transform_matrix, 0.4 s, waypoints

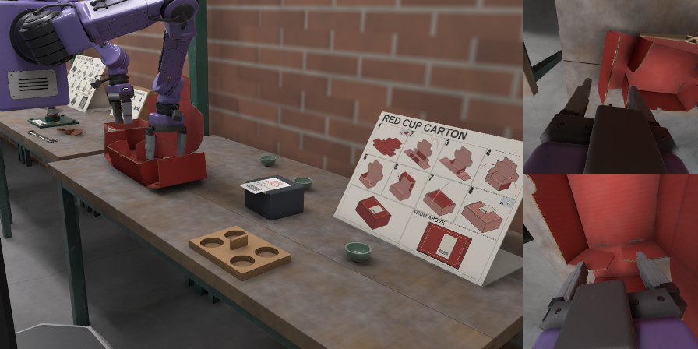R 409 -125 94, -9 1 -100, 100 -1 -9, 91. L 433 198 140, 0 -14 -99, -2 -99 14, 68. Base. Camera -324 -1426 509, 62 72 -31, 76 -65 2
right matrix: 0.012 0.996 -0.088 0.409 1.000 -0.012 0.006 -0.125 0.005 -0.088 -0.996 0.094; gripper: 0.091
left matrix: 1.000 -0.020 -0.001 0.433 -0.020 -0.990 -0.141 0.198 0.002 0.141 -0.990 0.140; gripper: 0.068
base: 0.000 0.000 0.000

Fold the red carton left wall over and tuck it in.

right matrix: 0.012 0.999 -0.042 0.415 1.000 -0.012 0.002 -0.126 0.001 -0.042 -0.999 0.084; gripper: 0.074
left matrix: 1.000 -0.019 -0.003 0.434 -0.019 -0.990 -0.137 0.198 0.000 0.137 -0.991 0.139
